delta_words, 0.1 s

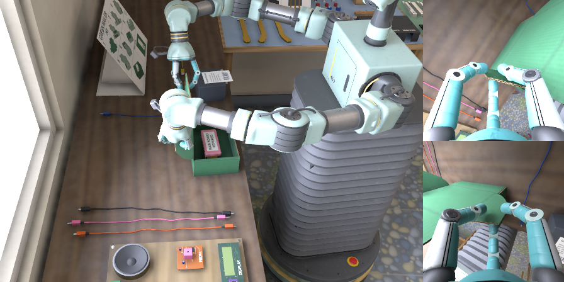R -67 910 1232, 9 89 -44, 40 38 84, 30, tips 0 -22 146, 20 11 147, -21 12 146. L -73 910 962, -4 89 46, 23 -44 87, 22, tips 0 17 147, 16 -9 147, -18 -11 147. Base. Camera 1892, 2 69 72, 100 -3 0

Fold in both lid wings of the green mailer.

R right 2 down 5 near 3 tipaway 0 close 9t500505500i495498500m504497500 L right 1 down 3 near 1 tipaway 0 close 10t500494500i495503500m504503500 B500500500
